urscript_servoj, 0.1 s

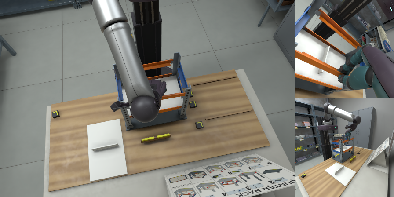R joints 31 83 50 50 146 -104 16, 549 -78 271, -6 20 -98, -97 20 10, 0, tips 14 39 125, 24 51 126, 6 54 125, -10 43 56, -22 42 51. Torso joints 972. Base. Camera 930 -140 992, -47 4 -88, 19 98 -5
servoj([0.5414, 1.4505, 0.8773, 0.8758, 2.5510, -1.8078, 0.2715])
rq_move(255)
set_thumb([0.014, 0.039, 0.125])
set_index([0.024, 0.051, 0.126])
set_middle([0.006, 0.054, 0.125])
set_ring([-0.010, 0.043, 0.056])
set_little([-0.022, 0.042, 0.051])
set_torso([0.972])
set_base([0.000, 0.000, 0.0000])

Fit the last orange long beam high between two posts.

servoj([0.5428, 1.4503, 0.8752, 0.8792, 2.5440, -1.8105, 0.2600])
set_thumb([0.017, 0.051, 0.121])
set_index([0.023, 0.050, 0.124])
set_middle([0.006, 0.050, 0.122])
set_ring([-0.011, 0.042, 0.056])
set_little([-0.021, 0.041, 0.052])
